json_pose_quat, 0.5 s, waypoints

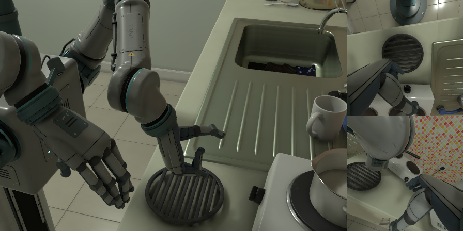R 369 -226 185, 0 0 -100, 100 -7 0, 93, tips 15 -10 122, 21 103 119, 4 105 123, -13 105 119, -28 101 98. L 510 -37 117, 78 50 -37, 22 33 92, 50, tips 15 0 122, 15 -94 121, 6 -36 87, -9 -31 78, -18 -32 70. Camera 616 -576 597, -26 78 -57, 95 32 0
{"right": {"position": [0.369, -0.226, 0.185], "rotation": [0.000, -0.730, -0.683, 0.000], "gripper": 0.093, "thumb": [0.015, -0.010, 0.122], "index": [0.021, 0.103, 0.119], "middle": [0.004, 0.105, 0.123], "ring": [-0.013, 0.105, 0.119], "little": [-0.028, 0.101, 0.098]}, "left": {"position": [0.510, -0.037, 0.117], "rotation": [0.308, 0.337, 0.756, 0.469], "gripper": 0.050, "thumb": [0.015, 0.000, 0.122], "index": [0.015, -0.094, 0.121], "middle": [0.006, -0.036, 0.087], "ring": [-0.009, -0.031, 0.078], "little": [-0.018, -0.032, 0.070]}}

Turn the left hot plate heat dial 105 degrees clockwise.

{"done": true}
